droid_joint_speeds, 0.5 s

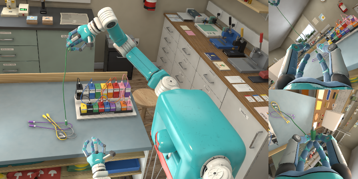R joints 99 75 -40 94 74 -105 74, 506 -376 572, 73 -15 -67, 48 -58 65, 9, tips 0 -15 122, 14 0 122, 0 8 120, -8 0 119. L joints 59 20 -82 82 -135 -31 -74, 417 -154 184, 9 -96 25, -100 -9 -1, 30, tips 0 22 123, 22 0 123, 0 -22 123, -21 0 124. Torso joints 510. Base. Camera 555 744 1123, -26 -78 -56, -96 24 12

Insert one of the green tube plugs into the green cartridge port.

[0.00, 0.01, 0.00, 0.01, 0.00, 0.00, 0.00, 1.00, 0.000, 0.000, 0.000, 0.000, 0.000, 0.000, 0.000, 0.000, 0.000, 0.000, 0.000, 0.000, -0.01, 0.01, 0.00, 0.02, 0.00, 0.01, 0.00, 0.76, 0.000, 0.000, 0.000, 0.000, 0.000, 0.000, 0.000, 0.000, 0.000, 0.000, 0.000, 0.000, 0.000, -0.066, 0.000, -0.005]
